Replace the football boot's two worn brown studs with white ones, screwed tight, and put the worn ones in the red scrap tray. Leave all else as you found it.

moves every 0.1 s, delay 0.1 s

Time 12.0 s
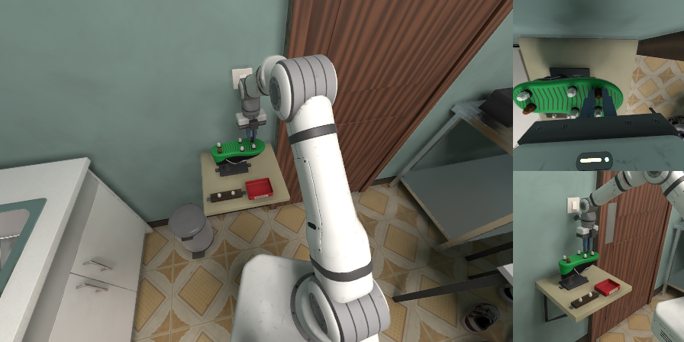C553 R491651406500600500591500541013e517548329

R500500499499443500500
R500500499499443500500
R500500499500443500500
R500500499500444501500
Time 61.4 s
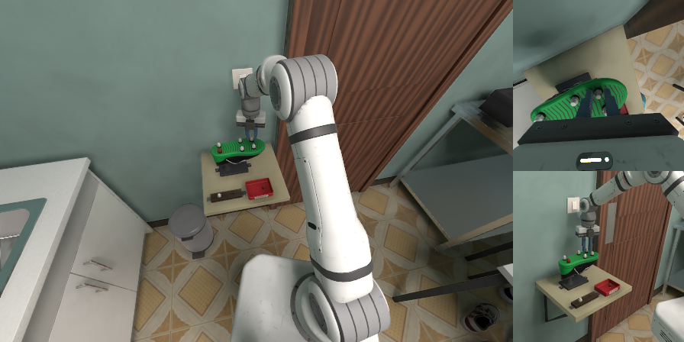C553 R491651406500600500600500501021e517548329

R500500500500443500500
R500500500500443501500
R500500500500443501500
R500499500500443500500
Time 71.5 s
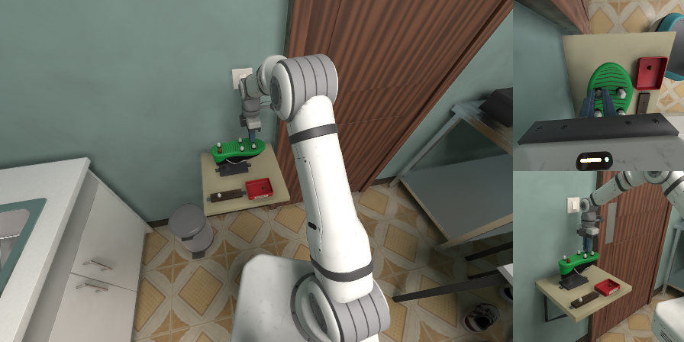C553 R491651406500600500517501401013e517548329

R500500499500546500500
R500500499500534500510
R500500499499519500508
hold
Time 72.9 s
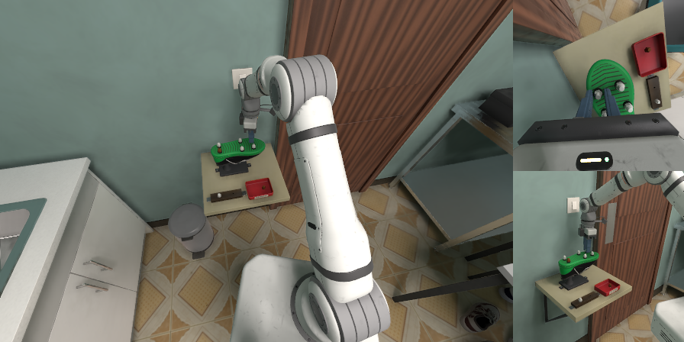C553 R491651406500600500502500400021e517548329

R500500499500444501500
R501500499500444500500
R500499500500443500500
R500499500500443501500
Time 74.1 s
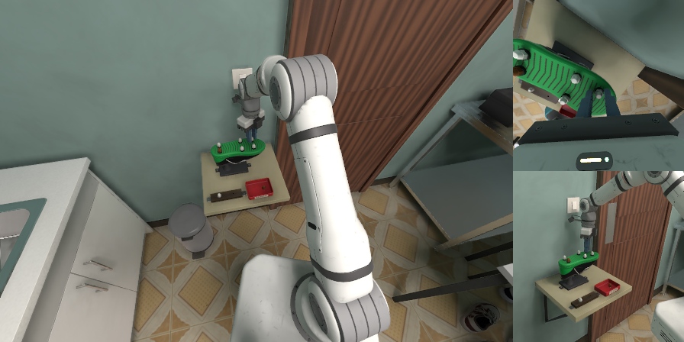C553 R491651406500600500558500582021e517548329

R500500500500444501500
R500500500500443500500
R500500500500444500500
R500500500500452500500
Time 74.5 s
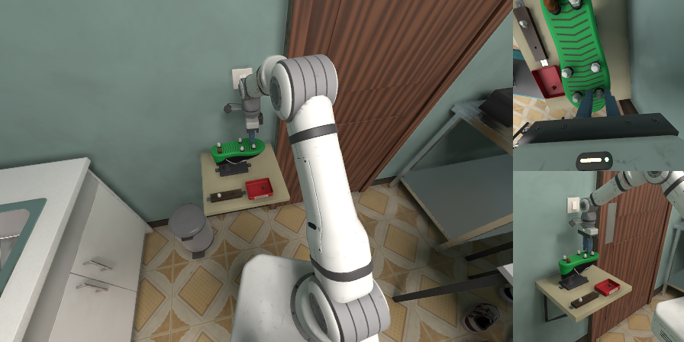C553 R491651406500600500478500598021e517548329

R500500500500463500500
R500499500500479500500
hold
hold
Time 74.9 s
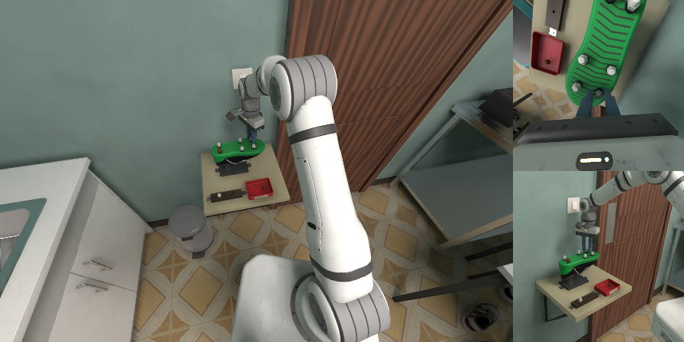C553 R491651406500600500438500578021e517548329

hold
R500500500500500500485
hold
hold
hold
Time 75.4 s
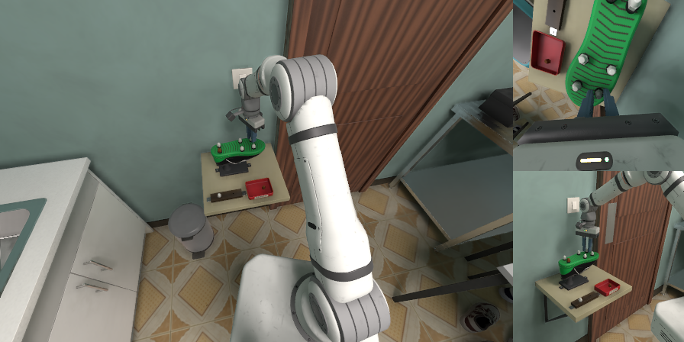C553 R491651406500600500438500578014e517548329

hold
hold
R501500499500506500500
R501500499500518500500
R501500499500533500500
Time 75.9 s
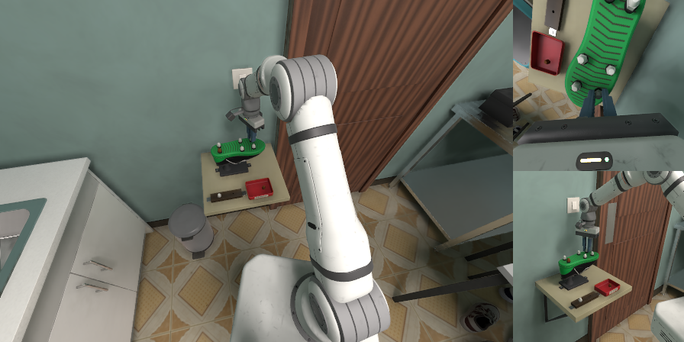C553 R491651406500600500440500580013e517548329

R501500499500546500500
R501500499500554499500
R501500499500557499500
R501500499500558499500
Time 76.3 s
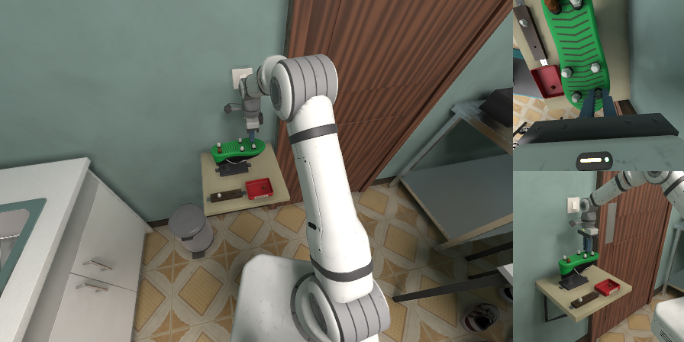C553 R491651406499600500497500600013e517548329

R501500499499557499500
R501500499499557499500
R501500499499557499500
R501500499499556499500
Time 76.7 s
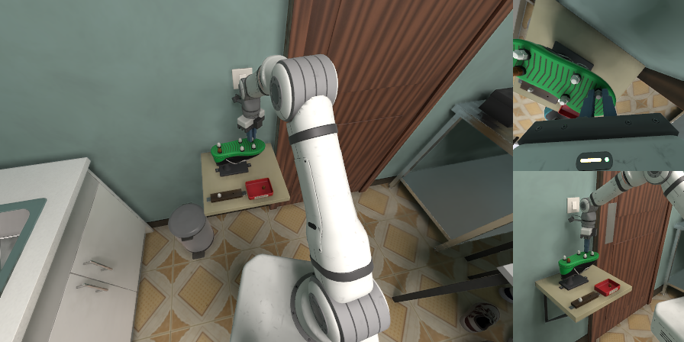C553 R491651406499600500573500569013e517548329

R501500498499556499500
R500500498499557500500
R500500498499557500500
R500500498499557500500
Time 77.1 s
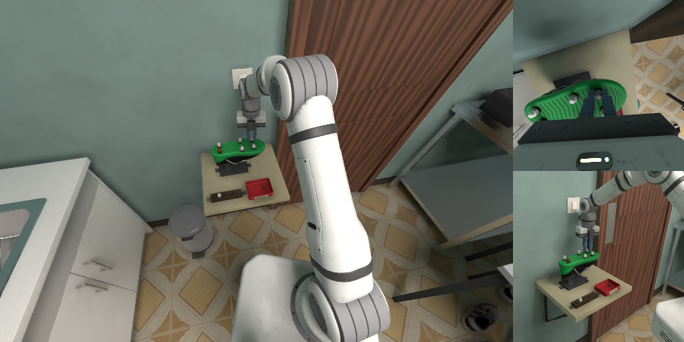C553 R491651406500600500600500492013e517548329

R500500498499556499500
R500500499499556499500
R500500499500557500500
R500500499500551500500
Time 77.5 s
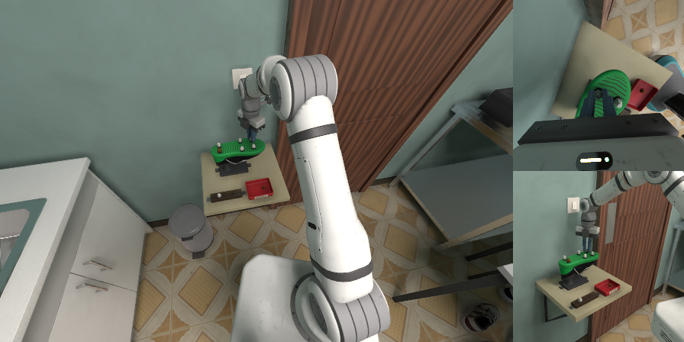C553 R491651406500600500561500421013e517548329

R500500499499540500500
R500500499499529500500
R500500499500520500500
R500500499500515500500
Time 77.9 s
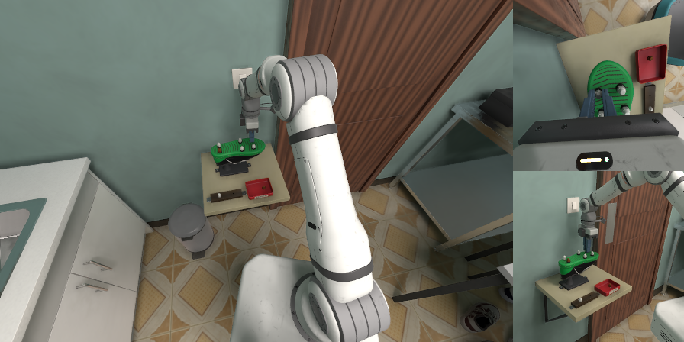C553 R491651406500600500505500400013e517548329

R500500499500513500500
R500500499499513500500
R500500499499513500500
R500500499500513500500
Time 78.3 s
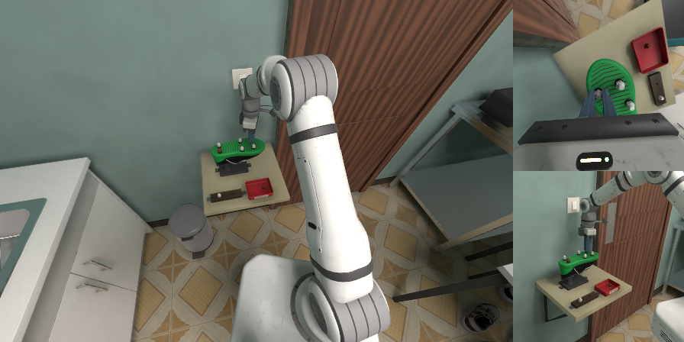C553 R491651406500600500483500401013e517548329

R500500499500513500500
R500500499500513500500
R500500499500513500500
R500500499499510500500
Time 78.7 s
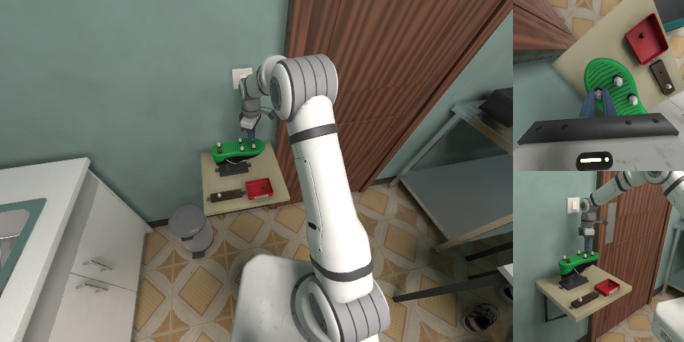C553 R491651406500600500465500406013e517548329

R500500499499505500500
hold
hold
R500500499500500500510
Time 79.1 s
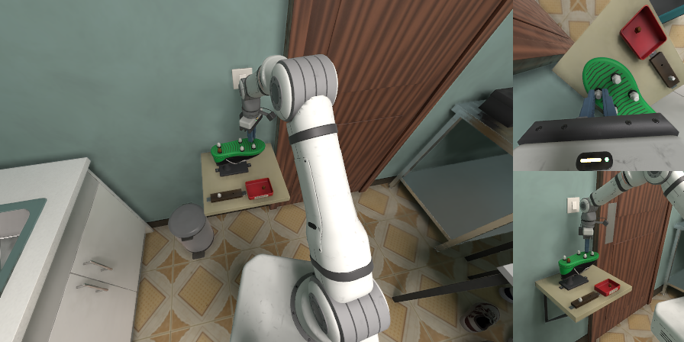C553 R491651406499600500456500410013e517548329

R500500499500500500508
hold
hold
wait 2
R500500500500493500500
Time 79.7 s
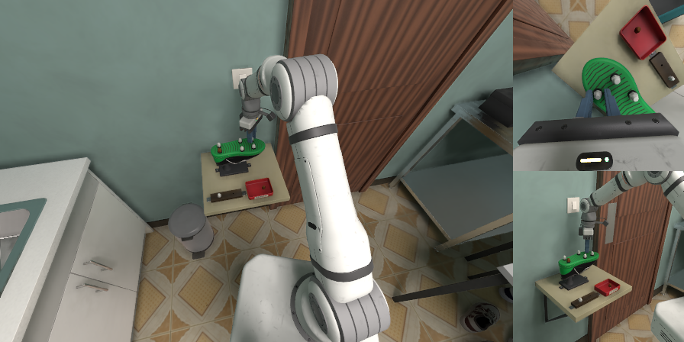C553 R491651406499600500456500410021e517548329

R500500500500482500500
R500500500500468500500
R500499500500455500500
R500499500500446500500
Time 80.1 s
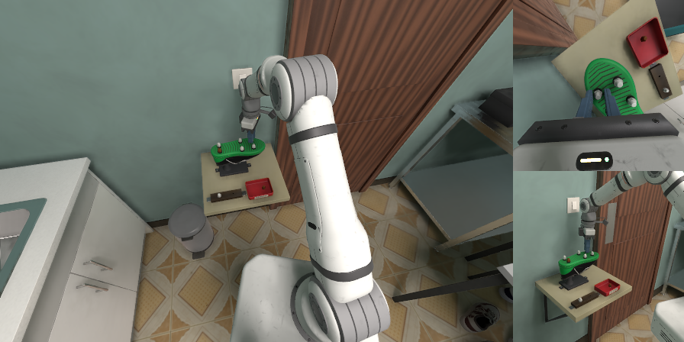C553 R491651406500600500480500402021e517548329

R500500500500444500500
R500500499500443500500
R500500499500443500500
R500499500500443500500
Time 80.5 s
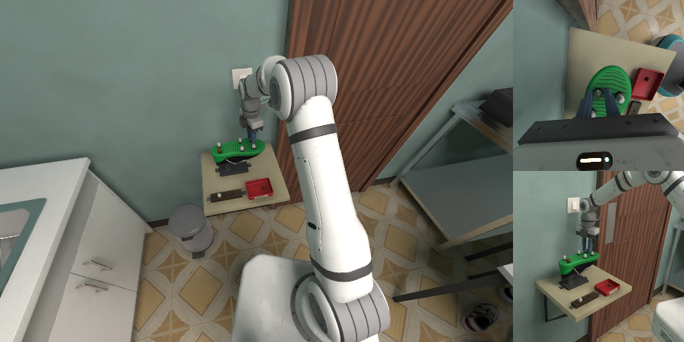C553 R491651406500600500557500418021e517548329

R500500500500444500500
R500500500499444500500
R500500500499443500500
R500499500500443501500
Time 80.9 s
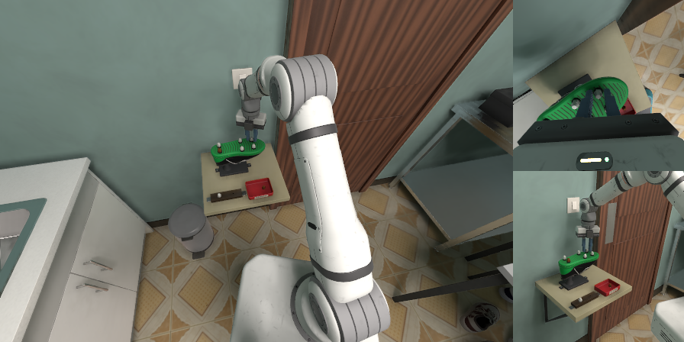C553 R491651406500600500599500487021e517548329

R500499500500444501500
R501499500500444500500
R500500500500443500500
R500500500500443500500
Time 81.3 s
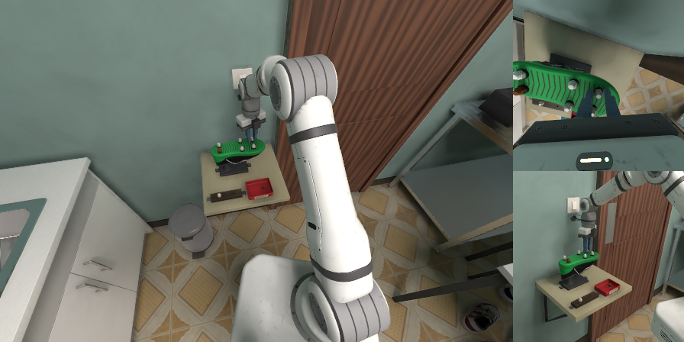C553 R491651406500600500576500565021e517548329

R500500500500443500500
R500500500500443501500
R500500499500444501500
R500500499500450500500
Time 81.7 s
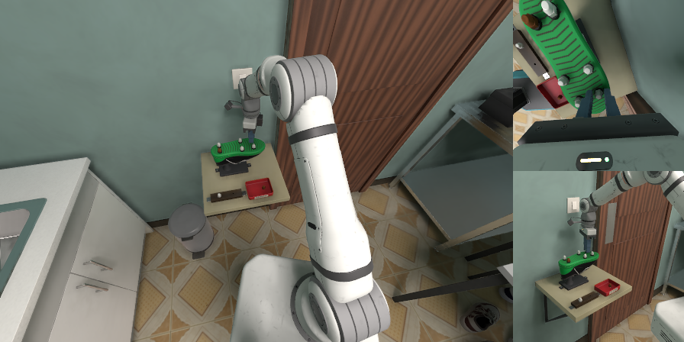C553 R491651406500600500503500600021e517548329

R500500500500460500500
R500500500500474500500
R501499500500488500500
R500499500
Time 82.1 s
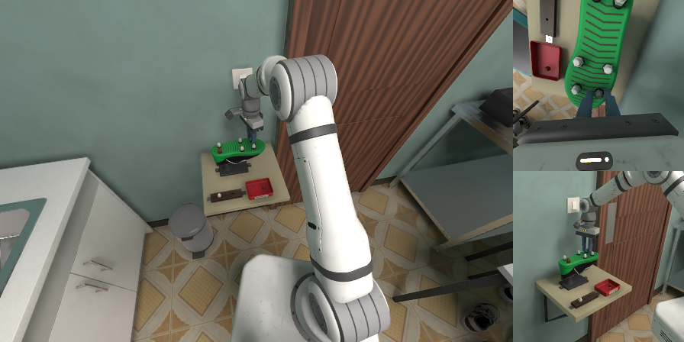C553 R491651406500600500447500585021e517548329

hold
hold
R500500500500500500486
hold
hold
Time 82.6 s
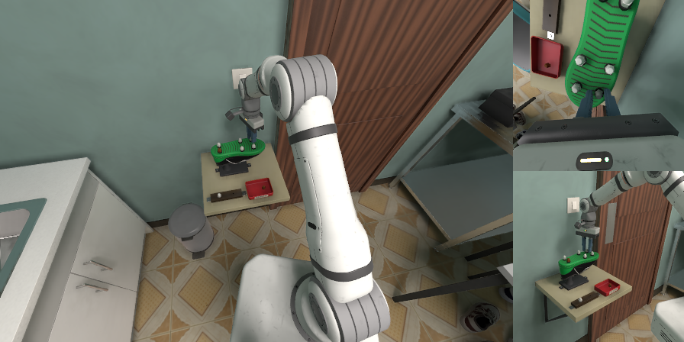C553 R491651406500600500444500583021e517548329

hold
hold
hold
R500500499500504500500
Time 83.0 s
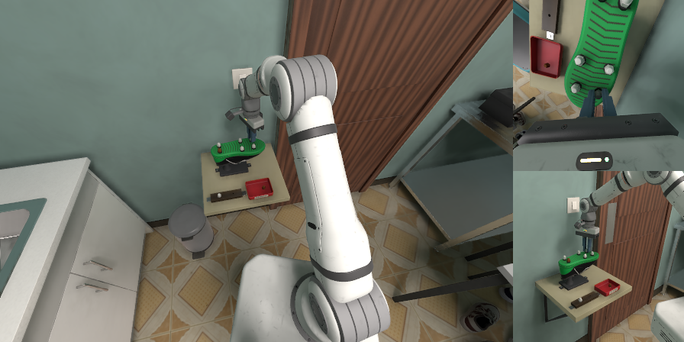C553 R491651406500600500444500583013e517548329

R500500499500510500500
R500500499500514500500
R501500499500516500500
R500500500500496500500
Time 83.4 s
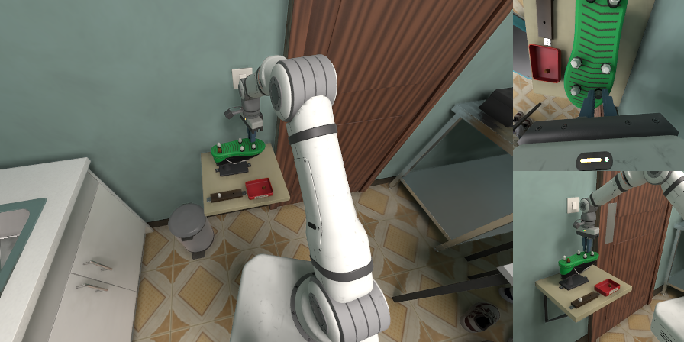C553 R490651406500600500455500590013e517548329

hold
hold
hold
hold
R501500500500504500500
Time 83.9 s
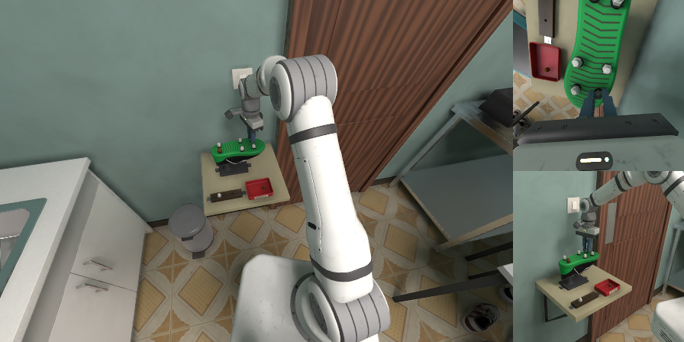C553 R490651406500600500450500587013e517548329

R501500500500508499500
R501500500500509499500
R501500500500509500500
R501500500500506500500
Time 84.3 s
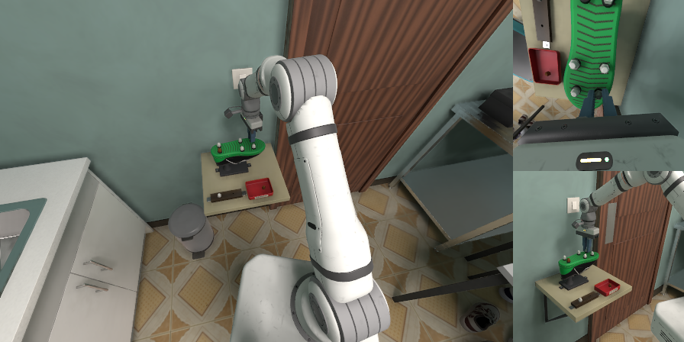C553 R490651406500600500459500591013e517548329

hold
hold
R500500500500502499515
hold
hold
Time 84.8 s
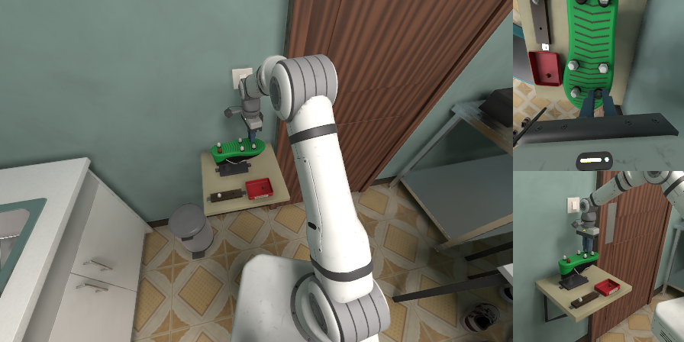C553 R490651406500600500462500592014e517548329

hold
hold
hold
R500494500
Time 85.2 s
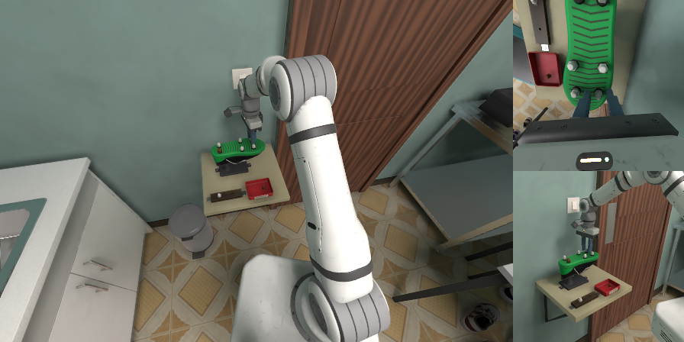C553 R490651406500600500463500593028e517548329

R500487500
R500480499
R498477498500502500500
R491477496500511500500
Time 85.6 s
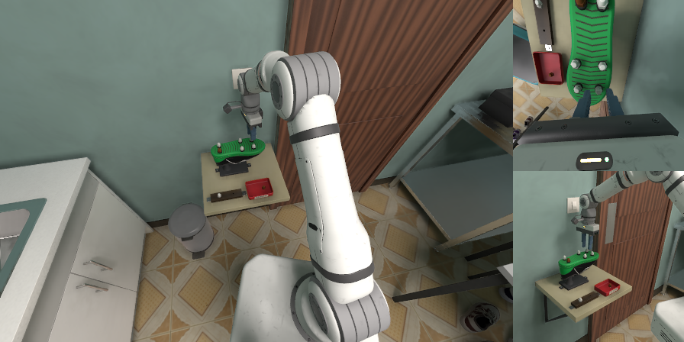C553 R490645406500600500463500593028e517546328

R484479493500523500500
R477483489500533500500
R473487486500539500500
R469491484500543500500
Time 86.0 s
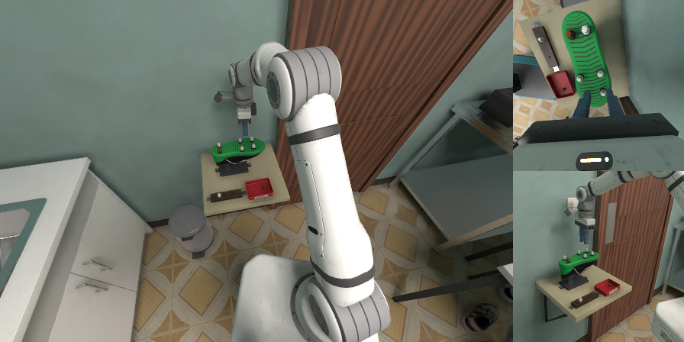C553 R483637402500600500500500600028e515543324

R468494483500546500500
R468498483500548500500
R468500484500548500500
R470502485500546500500
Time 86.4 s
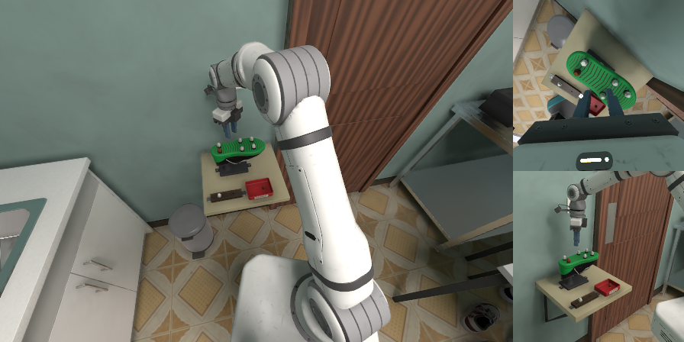C553 R469635395500600500563499578028e510541320

R473504486500542500500
R480507490500536500500
R487510493500529500500
R494512497500518501500
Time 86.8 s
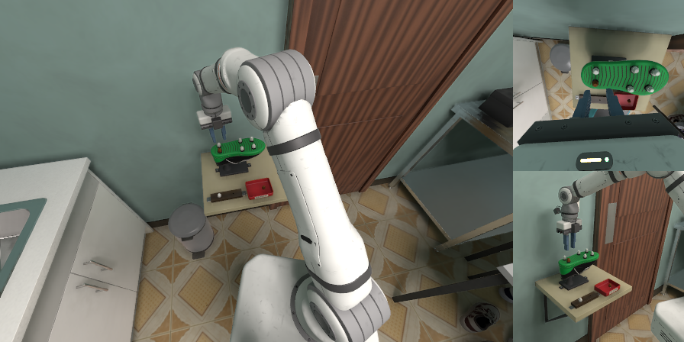C553 R459637390501600500595499531028e505542318

R498513499
R500510500
R500507500
R500504500
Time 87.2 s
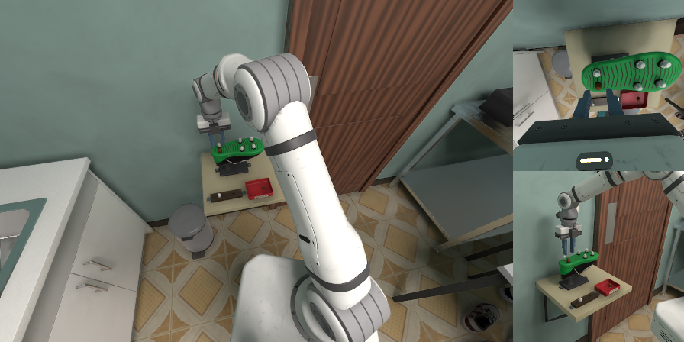C553 R458642389500600500598500521028e503544319

hold
hold
hold
R500505500
R499510500
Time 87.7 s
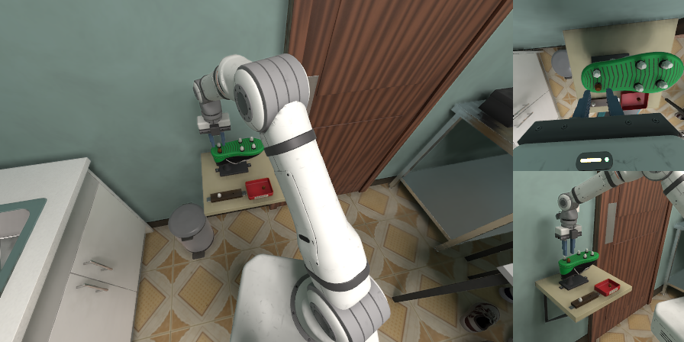C553 R458643389500600500598500521028e503544319

R499515500
R500515500
R500513500
R500509500
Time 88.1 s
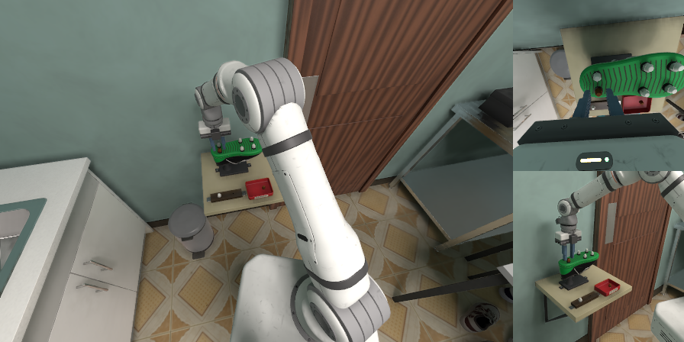C553 R458649389500600500598500521028e502546321

hold
hold
R500499500500500500478
R500500500
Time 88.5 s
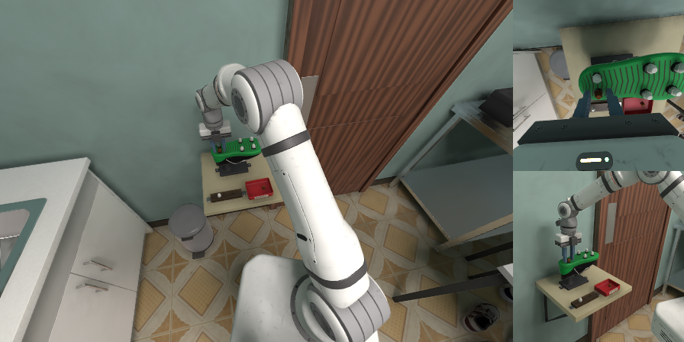C553 R458651389500600500598500521028e501547321

R500501500
hold
hold
hold
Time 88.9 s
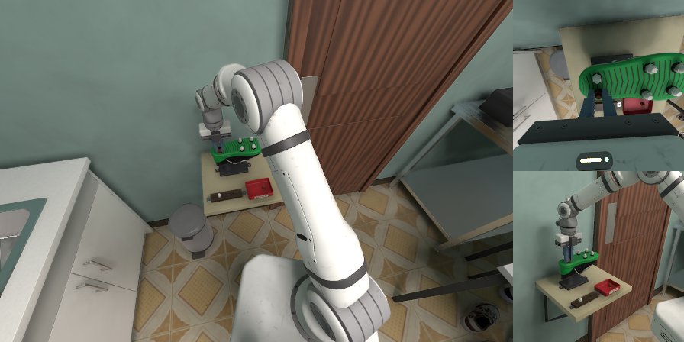C553 R458651390500600500598500521013e501547321

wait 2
R500500500500488500500
R500500500500475500500
R500500500500461500500
R500500500500450500500
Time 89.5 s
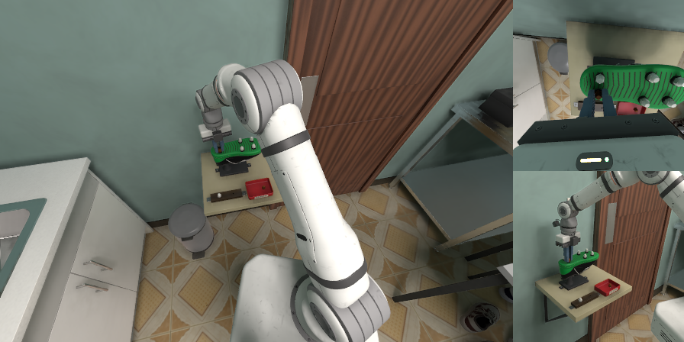C553 R458651390500600500590500544013e501547321

R500500500500445500500
R500500500500444500500
R500500500500444500500
R500500500500444500500
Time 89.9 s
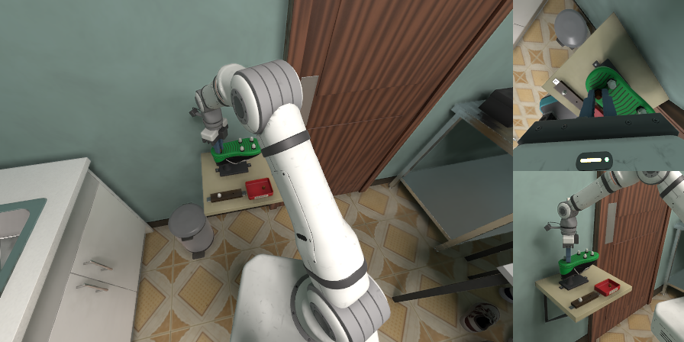C553 R458651389500600500531500595013e501547321

R501500500500444500500
R501500500499444500500
R501500500499444500500
R501500500500444500500
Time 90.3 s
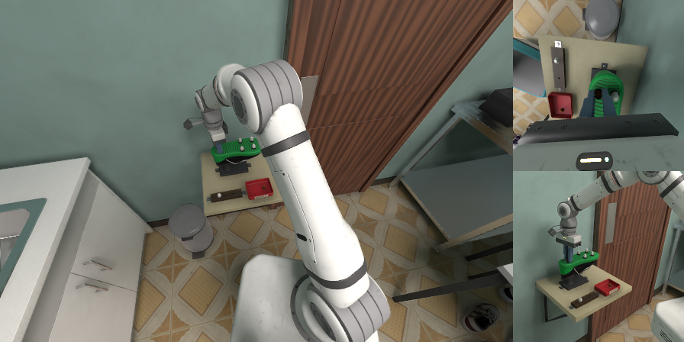C553 R458651389500600500451500587013e501547321

R501500500500444500500
R501500501499444500500
R501500501499444500500
R500500501500446500500
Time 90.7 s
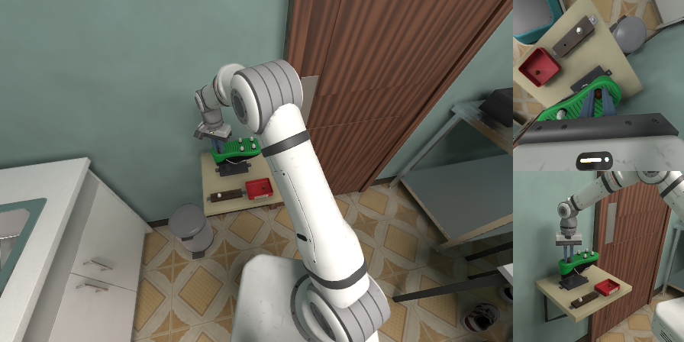C553 R458651389500600500403500523013e501547321

R500500501500456500500
R500500501500468500510
R500500501500483500505
R500500501500494500500
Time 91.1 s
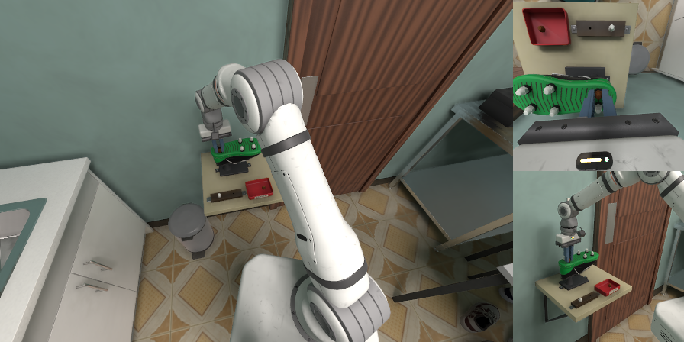C553 R458651389500600500406500466013e501547321

hold
hold
hold
R500500500500518500500
R500500500500537500500
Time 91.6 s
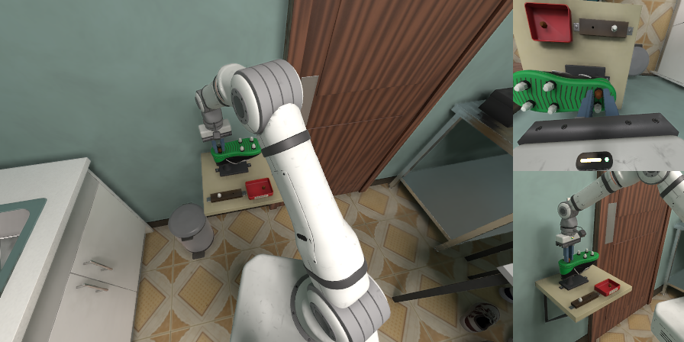C553 R458651389500600500407500464018e501547321

R500500500500549500500
R500500499500554500500
R500500499500556500500
R500499500500556500500
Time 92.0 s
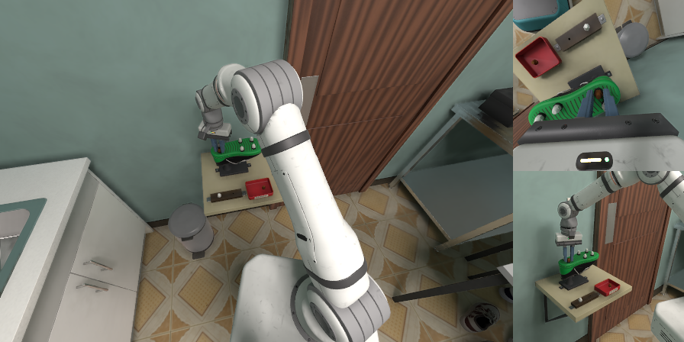C553 R458651389500600500404500529018e501547321

R500499500500557499500
R500500500500557499500
R500500500501557499500
R500500500501556500500
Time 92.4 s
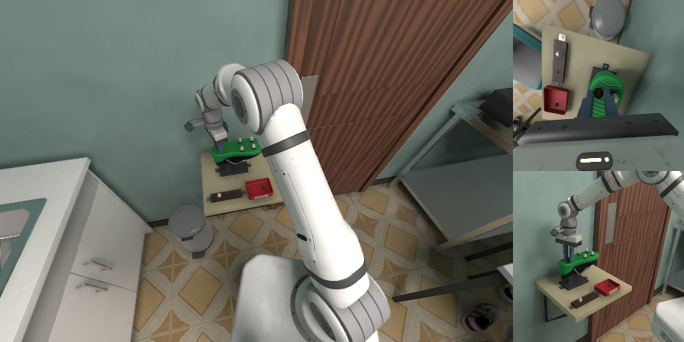C553 R458651389500600500457500590018e501547321

R500499500500556500500
R500500500500557500500
R500500500500557500500
R500500499500557500500
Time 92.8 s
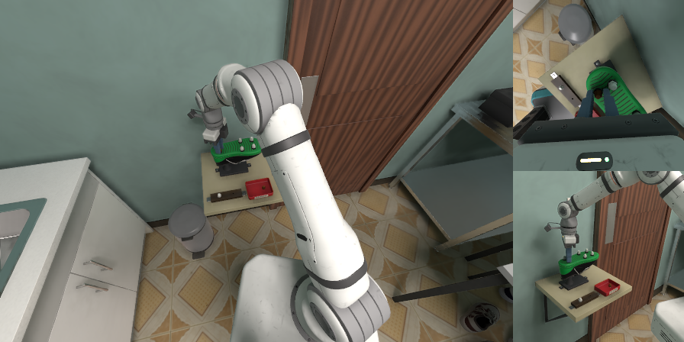C553 R458651389500600500538500593018e501547321

R500499500500557499500
R500500500500556499500
R500500500501556500500
R500500500501557500500
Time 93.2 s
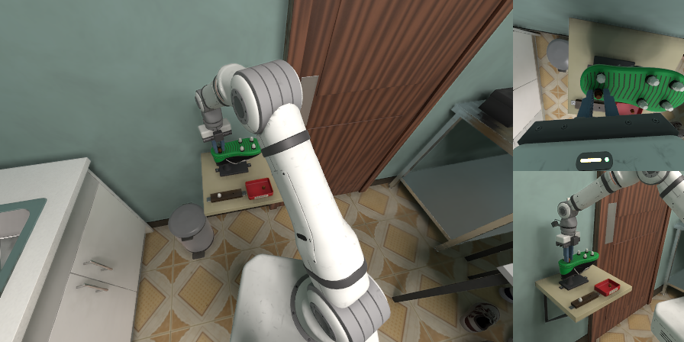C553 R458651389501600500594500534018e501547321

R500499500500557500500
R500500500500556500500
R500500500500556500500
R500500499500557500500
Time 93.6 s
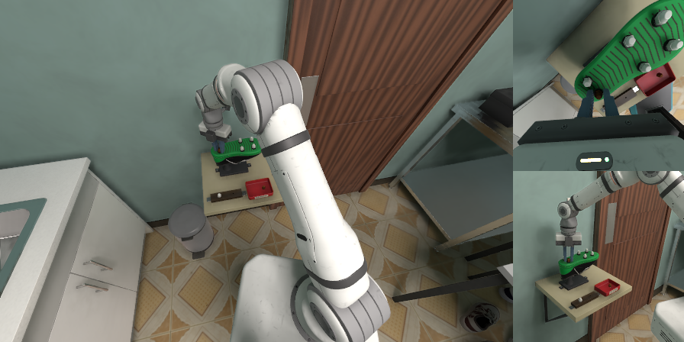C553 R458651389500600500589500454018e501547321

R500500500500557499500
R500499500501556499500
R500499500501551500500
R500500499501544500500
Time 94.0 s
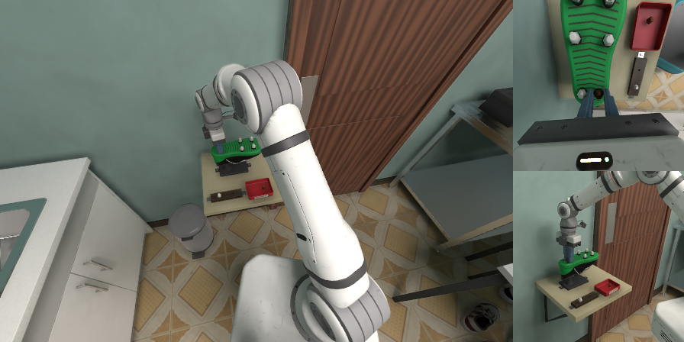C553 R458651389501600500525500403018e501547321

R500500500500527500500
hold
hold
R500500500500500500500
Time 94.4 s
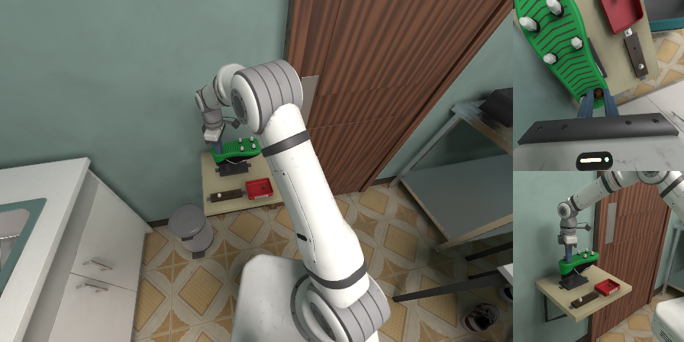C553 R458651389500600500484500401018e501547321

R500500500
R500500500500500500489
hold
hold
hold
